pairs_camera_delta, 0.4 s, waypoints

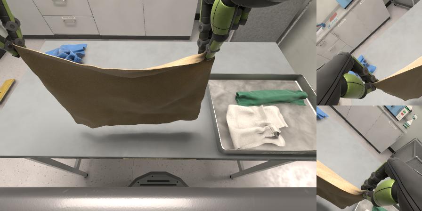R 87 -102 274, -1 52 85, -14 -84 52, 0, tips 13 37 125, 22 47 124, 7 49 126, -10 43 56, -22 42 51. L -259 -106 280, 0 53 85, -10 84 -53, 0, tips 14 -41 125, 25 -46 124, 8 -50 125, -10 -43 56, -22 -41 51. Base. Head 0 58. Camera 1328, 0 -53 -85

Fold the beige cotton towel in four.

R: position x=+3 y=+5 z=+38 rotation rx=+0.0 ry=+0.1 rz=+0.2 thumb thumb_x=+5 thumb_y=+32 thumb_z=-14 index index_x=-3 index_y=-13 index_z=-6 middle middle_x=-3 middle_y=-14 middle_z=-8 ring ring_x=+0 ring_y=+0 ring_z=+0 little little_x=+0 little_y=+0 little_z=+0 | L: position x=-3 y=+5 z=+37 rotation rx=-0.1 ry=+0.0 rz=+0.0 thumb thumb_x=+5 thumb_y=-31 thumb_z=-14 index index_x=-7 index_y=+12 index_z=-5 middle middle_x=-3 middle_y=+14 middle_z=-8 ring ring_x=+0 ring_y=+0 ring_z=+0 little little_x=+0 little_y=+0 little_z=+0 | base forward=+0 left=+0 turn_left=+0.0
